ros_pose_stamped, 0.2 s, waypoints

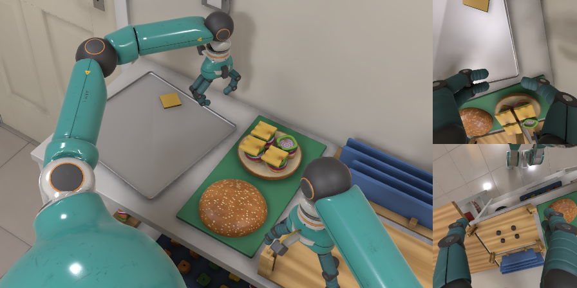R 323 -184 283, 0 0 -100, 0 100 0, 126, tips 0 -75 146, 12 74 147, -12 74 147. L 593 379 105, 1 0 -100, 99 -12 1, 49, tips 0 34 131, 12 -33 132, -12 -33 132. Base. Camera -149 -472 1168, 44 50 -74, 78 -63 4
right_pose: {position: {x: 0.3229, y: -0.1837, z: 0.2829}, orientation: {x: 0.000, y: -1.000, z: -0.001, w: 0.000}}
right_gripper: {position: 0.1261}
right_thumb: {thumb_x: 0.0000, thumb_y: -0.0749, thumb_z: 0.1456}
right_index: {index_x: 0.0115, index_y: 0.0736, index_z: 0.1467}
right_middle: {middle_x: -0.0115, middle_y: 0.0736, middle_z: 0.1467}
left_pose: {position: {x: 0.5927, y: 0.3793, z: 0.1055}, orientation: {x: 0.749, y: 0.662, z: 0.002, w: 0.002}}
left_gripper: {position: 0.0495}
left_thumb: {thumb_x: 0.0000, thumb_y: 0.0339, thumb_z: 0.1310}
left_index: {index_x: 0.0115, index_y: -0.0327, index_z: 0.1319}
left_middle: {middle_x: -0.0115, middle_y: -0.0326, middle_z: 0.1318}
base: {forward: 0.0000, left: 0.0000, turn_left: 0.000}

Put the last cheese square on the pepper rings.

right_pose: {position: {x: 0.3230, y: -0.1838, z: 0.2826}, orientation: {x: 0.000, y: -1.000, z: -0.001, w: 0.000}}
left_pose: {position: {x: 0.5866, y: 0.4005, z: 0.1058}, orientation: {x: 0.693, y: 0.721, z: 0.003, w: 0.002}}
left_gripper: {position: 0.0493}
left_thumb: {thumb_x: 0.0000, thumb_y: 0.0342, thumb_z: 0.1313}
left_index: {index_x: 0.0115, index_y: -0.0326, index_z: 0.1320}
left_middle: {middle_x: -0.0115, middle_y: -0.0329, middle_z: 0.1319}
